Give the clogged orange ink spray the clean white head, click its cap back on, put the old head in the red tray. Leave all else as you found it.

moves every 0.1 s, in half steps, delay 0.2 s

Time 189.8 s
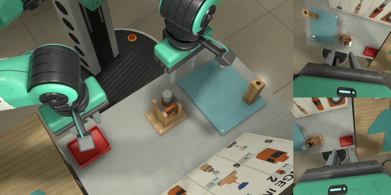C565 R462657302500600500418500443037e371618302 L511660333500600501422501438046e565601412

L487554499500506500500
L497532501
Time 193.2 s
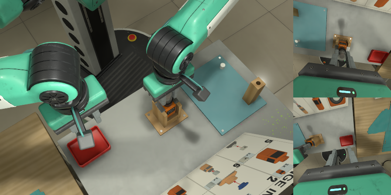C565 R462656302500600500418500443037e371618302 L506686331500600500418500443024e562615405

hold
hold
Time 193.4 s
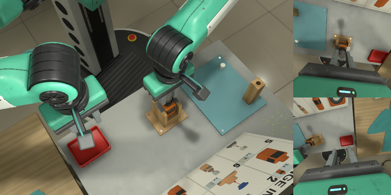C565 R462656302500600500418500443037e371618302 L506686332500600500418500443024e563615405

L500490504
L500480504
L500468504
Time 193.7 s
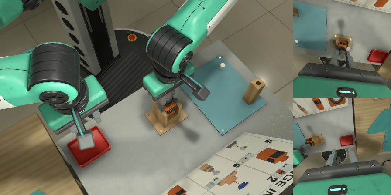C565 R462656302500600500418500443037e371618302 L506686332500600500418500443024e563615405

R502498505 L502462505
R514502513 L516450512
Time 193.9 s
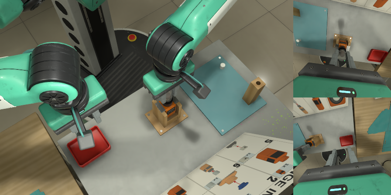C565 R462656302500600500418500443037e371618302 L506683332500600500418500443024e563614405

R529506524 L537446526
R550512539502500501500 L564464543
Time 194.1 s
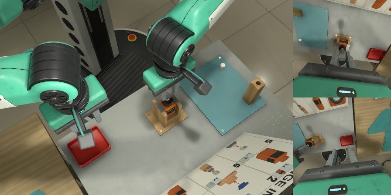C565 R463657302500600500418500443037e371618302 L507679332500600500418500443024e563612406

R566516548 L580488555
R576518555e581444482 L588510558
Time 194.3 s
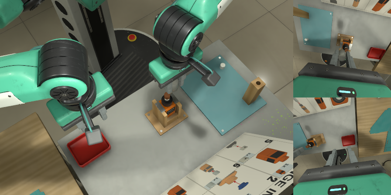C565 R466658305500600500418500443037e374615301 L511674335500600500418500443024e566609409

R576520559e585442487 L586526557
R576520559 L580542552e551518561
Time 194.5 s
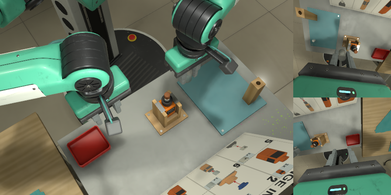C565 R474660310500600500418500443037e381610298 L521674341500600500418500443024e572609416

R577520557 L572556549
R577522557 L562570542
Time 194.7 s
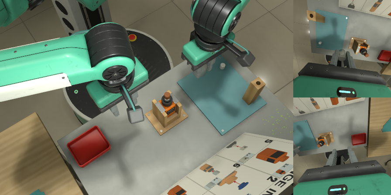C565 R483662316500600500418500443037e390604297 L530677346500600500418500443024e579610423

R577526557 L552582535
R572532555502500501500e603478501 L535590525
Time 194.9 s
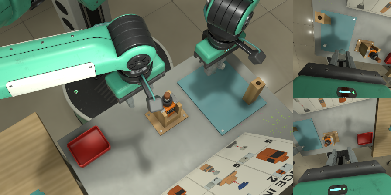C565 R491664322500600500418500443037e401599296 L537684351500600500418500443024e584612429

R562536548e595486504 L521594516
R537538530e562502500 L509582509
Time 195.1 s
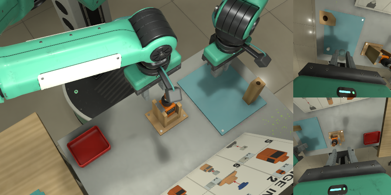C565 R499667327499600500418499443037e412596295 L543693354500600500418500443024e588617433

R514536513e528512496 L503564503
R501522503 L497540501
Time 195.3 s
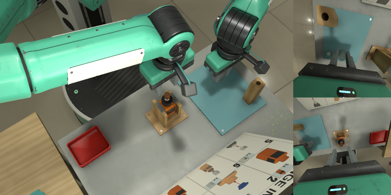C565 R505672331499600500418499443037e422594296 L545704356500600501418500443024e589623434

R497506501 L497522501
R499500502 L499510502
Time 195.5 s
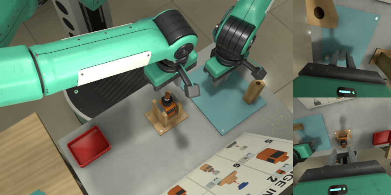C565 R506675332499600500418499443037e426595295 L545709356500600500418500443024e589627433

L501506503498500499522
hold
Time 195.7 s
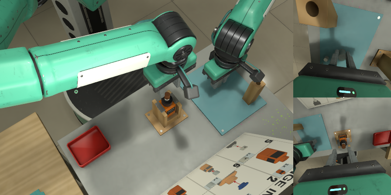C565 R506676332499600500418500443037e426595295 L544712356500600500418500443024e589629433

hold
L499498502
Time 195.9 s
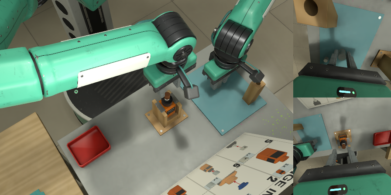C565 R506676332499600500418500443037e426595295 L545713356500600500418500443039e589629433

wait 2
R496514498 L499482502
R494528493500500500496 L500466504
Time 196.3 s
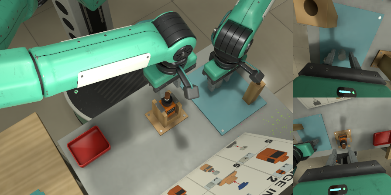C565 R506676332499600500418500443037e426595295 L545713356500600500418500443046e589629433

R494528495 L505452518
R496518498500500500491 L511452534500500500495
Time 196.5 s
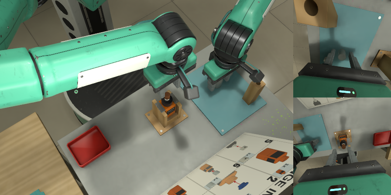C565 R506677331499600500418500443037e426596295 L544712356500600500418500443046e589629433

R498512504 L519466555e522474552
R500506504498500499476 L524488568500500500495e526484563
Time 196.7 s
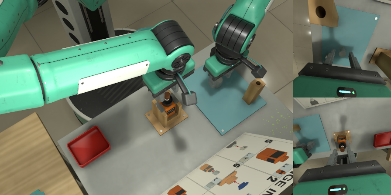C565 R505681330499600501418500443033e425598294 L545707357500600500418500443046e590626435

R501502503 L522504558e519498549
L513512539
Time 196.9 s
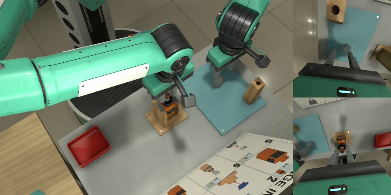C565 R505682330499600501418500443024e426599294 L547703362500600500418500443041e592623440

L504508520
hold
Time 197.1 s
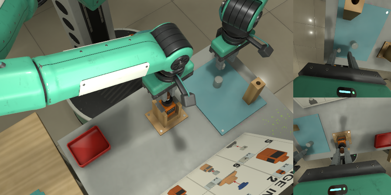C565 R505682331500600500418500443014e426598294 L549703368500600499418500443036e595622446

L501500503
hold
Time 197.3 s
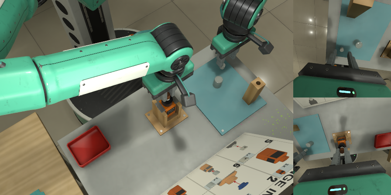C565 R505682330500600500418500443014e426598294 L550704371500600500418500443036e595623448

hold
L499498502
L499500502
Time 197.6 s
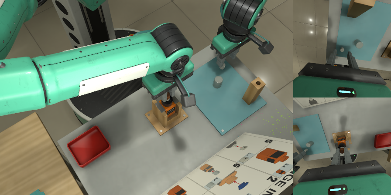C565 R505682330500600500418500443014e426598294 L550705371500600500418500443036e595623448

R499492502 L498514504
R499484502 L497528505
R501474503 L497536505
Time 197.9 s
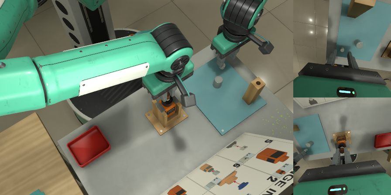C565 R505682330500600500418500443014e426598294 L550705371500600500418500443036e595623448

R496462500 L497534505499500502494
R475458493e463488503 L498524504
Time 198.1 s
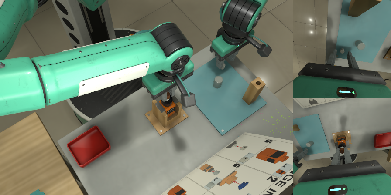C565 R505682330499600500418500443014e426598294 L550708371500600500418500443036e596625448

R449468481e436498501 L499514502500500500494
R424484469e407516497 L497506501
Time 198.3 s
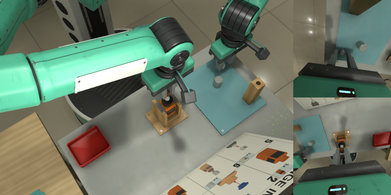C565 R505678330500600500418500443014e424597294 L550712371500600500418500443030e596627448

R407500462e390538496 L499504502500500500476
R399510460e381566496
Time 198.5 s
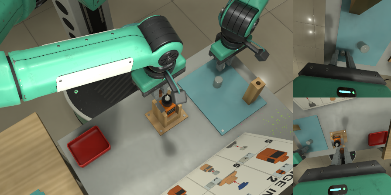C565 R500675328500600500418500443014e417597295 L550713371499600500418499443024e596628447

R399512460e380582502
R400512458
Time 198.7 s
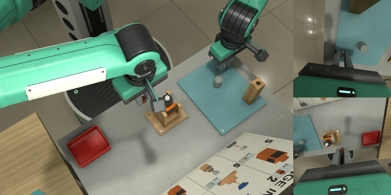C565 R488675323500600501418501443014e405600294 L550714371499600500418499443014e596628447

R400510458
R401514461497502501500
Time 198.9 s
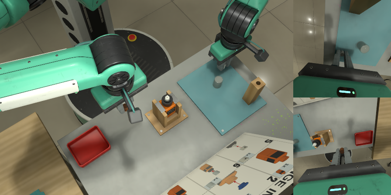C565 R477676319500600501418501443014e391609295 L550714371499600500418499443014e596628447

R405520463
R424544469
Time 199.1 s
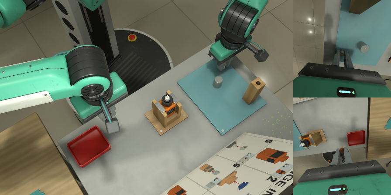C565 R469677316500600501418501443014e378618298 L550714371499600500418499443014e596628447

R450566479
R476568491
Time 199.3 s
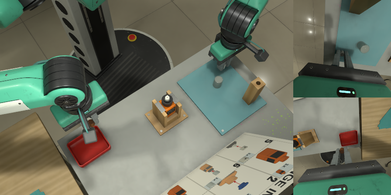C565 R457681311501600500418501443014e366628303 L550714371499600500418499443014e596628447

R492552498
R499528502
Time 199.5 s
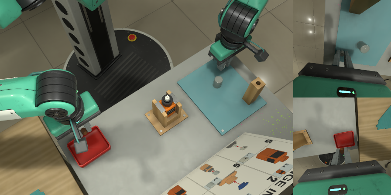C565 R452689309500600501418500443014e360634307 L550714371499600500418499443014e596628448

hold
hold
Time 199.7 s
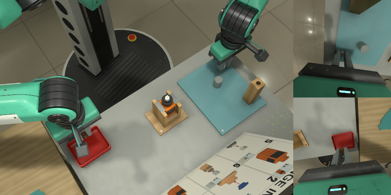C565 R452694309499600500418500443014e360636308 L550714371499600500418499443014e596628448

hold
L499480502
L499456502
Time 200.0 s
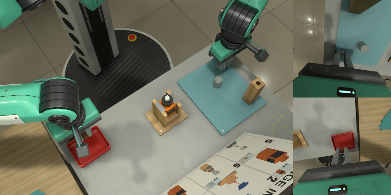C565 R452694309500600500418500443014e359636308 L550714371499600500418499443014e596628448

L497428501
R498498504 L494408499e494448504
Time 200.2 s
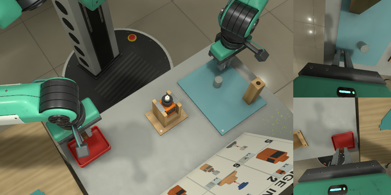C565 R452694309500600500418500443014e359636308 L550713371499600500418499443014e596628448

L484398488
L471402476
